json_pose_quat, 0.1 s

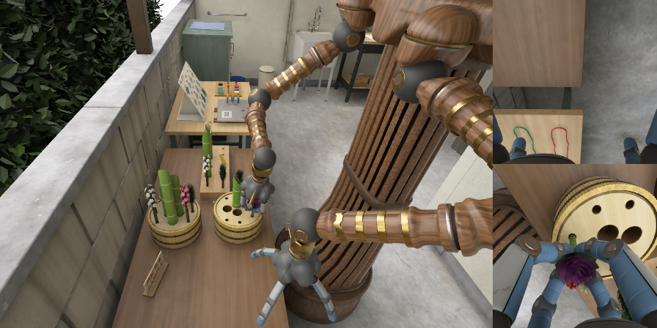R 488 143 172, 5 -13 -99, 37 -92 14, 12, tips 0 -16 175, 14 -1 177, 0 15 174, -11 0 177. L 428 518 227, 0 -1 -100, -73 -69 0, 195, tips 0 136 159, 138 0 162, 0 -138 162, -138 0 162. Base. Camera 633 910 1004, -11 -78 -62, -99 10 5
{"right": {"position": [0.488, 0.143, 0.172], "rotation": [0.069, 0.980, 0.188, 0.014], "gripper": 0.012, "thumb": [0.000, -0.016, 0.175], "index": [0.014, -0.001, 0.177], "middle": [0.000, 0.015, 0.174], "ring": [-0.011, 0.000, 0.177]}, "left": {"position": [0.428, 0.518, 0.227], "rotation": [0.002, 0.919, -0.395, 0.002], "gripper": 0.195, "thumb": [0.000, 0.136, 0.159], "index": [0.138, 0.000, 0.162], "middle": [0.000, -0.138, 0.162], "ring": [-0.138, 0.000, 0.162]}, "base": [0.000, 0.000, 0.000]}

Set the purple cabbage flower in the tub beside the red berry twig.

{"right": {"position": [0.488, 0.142, 0.156], "rotation": [0.058, 0.980, 0.187, 0.021], "gripper": 0.000, "thumb": [0.000, -0.013, 0.173], "index": [-0.002, -0.002, 0.167], "middle": [0.000, 0.011, 0.171], "ring": [0.005, 0.000, 0.168]}, "left": {"index": [0.138, 0.001, 0.162], "ring": [-0.137, 0.000, 0.161]}}
